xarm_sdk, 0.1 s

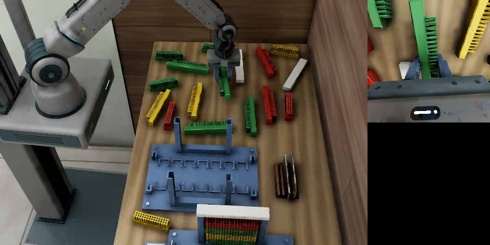R 564 257 864, 0 0 -100, -98 -18 0, 33. Base. Camera 636 -889 1928, -13 65 -75, 99 15 -4
arm.set_servo_cartesian([564.2, 256.7, 864.4, -180.0, 0.2, -79.6])
arm.set_gripper_position(252)
base.move(0.0, 0.0, 0.0)

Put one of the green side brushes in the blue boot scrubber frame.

arm.set_servo_cartesian([553.6, 209.7, 890.9, -180.0, 0.2, -65.3])
arm.set_gripper_position(0)
